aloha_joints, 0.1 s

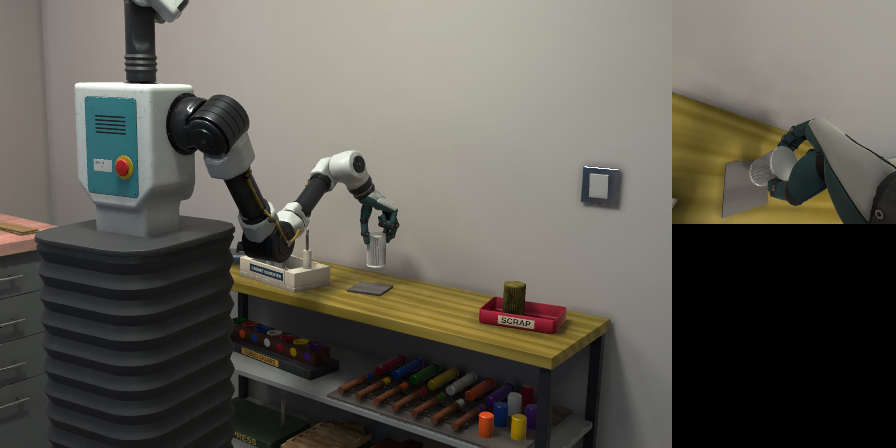R joints 31 -2 90 -19 -87 24, 574 -266 139, 0 0 -100, 88 -47 0, 43, tips 15 16 124, 24 74 125, 6 74 125, -10 40 62, -21 39 56. Torso joints 443. Base. Camera -1272 -1176 567, 86 48 -19, 49 -87 2
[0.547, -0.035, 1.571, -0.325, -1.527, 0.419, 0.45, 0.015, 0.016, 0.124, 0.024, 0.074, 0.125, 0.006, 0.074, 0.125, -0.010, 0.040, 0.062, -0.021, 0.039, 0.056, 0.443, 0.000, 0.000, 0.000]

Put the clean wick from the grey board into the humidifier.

[0.648, -0.037, 1.628, -0.328, -1.680, 0.371, 0.29, 0.016, 0.030, 0.122, 0.023, 0.066, 0.124, 0.006, 0.066, 0.123, -0.010, 0.040, 0.059, -0.020, 0.040, 0.055, 0.443, 0.000, 0.000, 0.000]
